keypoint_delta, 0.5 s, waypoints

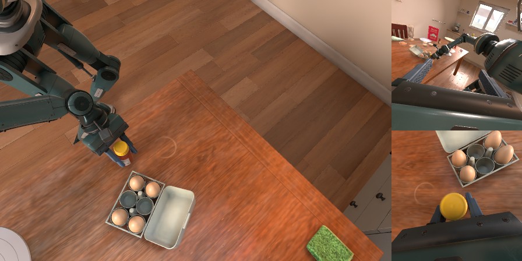R -141 708 259, 49 80 -35, -58 0 -81, 41. L -123 405 801, -40 8 -91, -91 -11 39, 110. Camera 766, 8 89 44, 100 -9 0

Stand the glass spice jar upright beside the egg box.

R500509501495500492506500507 L500500500
